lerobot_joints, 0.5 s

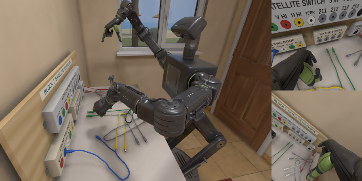R joints 144 53 -95 93 -80 97 -139, 432 -273 457, 0 0 -100, 100 0 0, 72, tips 15 -12 123, 15 105 124, 6 44 75, -10 40 66, -21 39 60. L joints 92 37 -97 106 68 -53 92, 506 24 113, -15 -50 -85, -98 -3 19, 10, tips 18 -29 106, 17 -65 108, 6 -44 74, -10 -40 66, -21 -39 60. Torso joints 377. Base. Camera 478 693 574, -20 -87 -45, -98 21 3
{"right_j1.pos": 143.5, "right_j2.pos": 53.1, "right_j3.pos": -95.1, "right_j4.pos": 93.5, "right_j5.pos": -79.6, "right_j6.pos": 97.5, "right_j7.pos": -139.3, "right_grip.pos": 75, "right_thumb_x.pos": 15.1, "right_thumb_y.pos": -12.3, "right_thumb_z.pos": 123.0, "right_index_x.pos": 15.2, "right_index_y.pos": 105.4, "right_index_z.pos": 123.7, "right_middle_x.pos": 6.0, "right_middle_y.pos": 43.5, "right_middle_z.pos": 74.7, "right_ring_x.pos": -10.0, "right_ring_y.pos": 39.7, "right_ring_z.pos": 66.3, "right_little_x.pos": -21.2, "right_little_y.pos": 38.8, "right_little_z.pos": 59.7, "left_j1.pos": 92.3, "left_j2.pos": 37.4, "left_j3.pos": -97.0, "left_j4.pos": 106.2, "left_j5.pos": 68.0, "left_j6.pos": -52.6, "left_j7.pos": 91.6, "left_grip.pos": 11, "left_thumb_x.pos": 17.7, "left_thumb_y.pos": -29.1, "left_thumb_z.pos": 106.0, "left_index_x.pos": 17.4, "left_index_y.pos": -65.1, "left_index_z.pos": 107.8, "left_middle_x.pos": 6.0, "left_middle_y.pos": -43.7, "left_middle_z.pos": 73.7, "left_ring_x.pos": -9.8, "left_ring_y.pos": -39.9, "left_ring_z.pos": 66.0, "left_little_x.pos": -21.5, "left_little_y.pos": -38.7, "left_little_z.pos": 60.0, "t1.pos": 376.6, "forward.pos": 0.0, "left.pos": 0.0, "turn_left.pos": 0.0}

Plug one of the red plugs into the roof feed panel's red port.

{"right_j1.pos": 143.8, "right_j2.pos": 52.6, "right_j3.pos": -95.0, "right_j4.pos": 92.5, "right_j5.pos": -79.4, "right_j6.pos": 97.9, "right_j7.pos": -139.7, "right_grip.pos": 75, "right_thumb_x.pos": 14.9, "right_thumb_y.pos": -12.0, "right_thumb_z.pos": 123.1, "right_index_x.pos": 15.0, "right_index_y.pos": 105.6, "right_index_z.pos": 124.2, "right_middle_x.pos": 5.9, "right_middle_y.pos": 43.5, "right_middle_z.pos": 74.6, "right_ring_x.pos": -10.0, "right_ring_y.pos": 40.4, "right_ring_z.pos": 65.9, "right_little_x.pos": -20.5, "right_little_y.pos": 38.6, "right_little_z.pos": 60.0, "left_j1.pos": 89.7, "left_j2.pos": 29.4, "left_j3.pos": -94.8, "left_j4.pos": 97.9, "left_j5.pos": 85.1, "left_j6.pos": -41.9, "left_j7.pos": 52.2, "left_grip.pos": 11, "left_thumb_x.pos": 17.7, "left_thumb_y.pos": -29.1, "left_thumb_z.pos": 106.0, "left_index_x.pos": 17.3, "left_index_y.pos": -64.9, "left_index_z.pos": 107.9, "left_middle_x.pos": 6.0, "left_middle_y.pos": -43.7, "left_middle_z.pos": 74.2, "left_ring_x.pos": -9.8, "left_ring_y.pos": -39.9, "left_ring_z.pos": 65.8, "left_little_x.pos": -21.3, "left_little_y.pos": -38.6, "left_little_z.pos": 60.0, "t1.pos": 371.4, "forward.pos": 0.1, "left.pos": 0.0, "turn_left.pos": 0.0}
